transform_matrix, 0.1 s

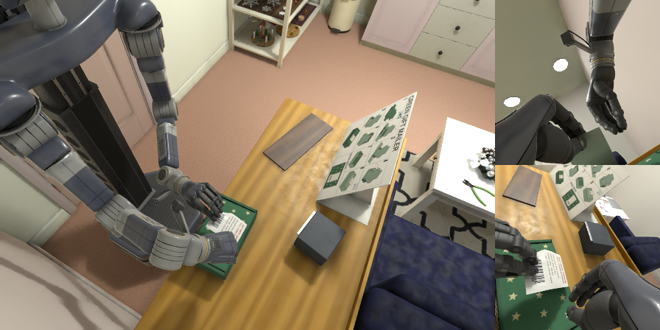R 565 -163 143, -12 3 -99, 70 71 -6, 4, tips 15 37 124, 21 56 125, 4 57 125, -12 57 122, -28 59 109. L 503 -94 146, 94 -21 -27, -26 6 -96, 0, tips 15 -43 124, 20 -53 126, 4 -54 125, -12 -46 120, -27 -50 109. Base. Camera 721 -342 933, -23 49 -84, 88 48 3
right matrix: -0.703 0.702 -0.119 0.565 0.704 0.710 0.031 -0.163 0.106 -0.062 -0.992 0.143; gripper: 0.004; thumb: 0.015 0.037 0.124; index: 0.021 0.056 0.125; middle: 0.004 0.057 0.125; ring: -0.012 0.057 0.122; little: -0.028 0.059 0.109
left matrix: -0.223 -0.264 0.938 0.503 -0.975 0.063 -0.214 -0.094 -0.003 -0.962 -0.272 0.146; gripper: 0.000; thumb: 0.015 -0.043 0.124; index: 0.020 -0.053 0.126; middle: 0.004 -0.054 0.125; ring: -0.012 -0.046 0.120; little: -0.027 -0.050 0.109
base: 0.000 0.000 0.000

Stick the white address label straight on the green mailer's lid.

right matrix: -0.706 0.698 -0.120 0.565 0.701 0.713 0.027 -0.163 0.105 -0.065 -0.992 0.143; gripper: 0.005; ring: -0.012 0.058 0.122
left matrix: -0.214 -0.266 0.940 0.499 -0.977 0.062 -0.205 -0.103 -0.003 -0.962 -0.273 0.144; thumb: 0.017 -0.057 0.119; index: 0.020 -0.041 0.121; middle: 0.005 -0.050 0.123; ring: -0.012 -0.047 0.120
